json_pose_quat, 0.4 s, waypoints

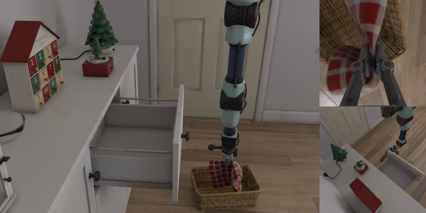R -43 -225 241, -7 -36 -93, -15 -92 37, 7. Base. Camera 174 1260 1329, 9 -89 -45, -100 -10 0
{"arm": {"position": [-0.043, -0.225, 0.241], "rotation": [0.187, 0.979, -0.082, -0.020], "gripper": 0.007}, "base": [0.000, 0.000, 0.000]}

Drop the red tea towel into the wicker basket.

{"arm": {"position": [-0.043, -0.225, 0.236], "rotation": [0.189, 0.978, -0.083, -0.020], "gripper": 0.005}, "base": [0.000, 0.001, 0.000]}
